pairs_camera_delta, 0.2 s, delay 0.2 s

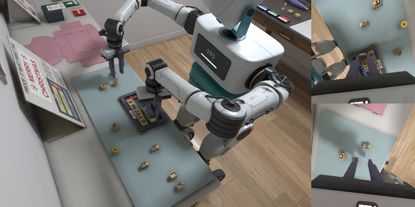R -196 -157 1128, -6 66 75, 74 -47 47, 40. L -14 51 946, -6 66 75, -96 16 -22, 27. Base. Camera 1626, 7 -65 -75

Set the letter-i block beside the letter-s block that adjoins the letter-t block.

R: position x=-36 y=-40 z=+31 rotation rx=+0.7 ry=-1.8 rz=-1.9 | L: position x=-39 y=-62 z=+51 rotation rx=+1.0 ry=-9.0 rz=-9.8 grip=-4 | base forward=+0 left=+0 turn_left=+0.0
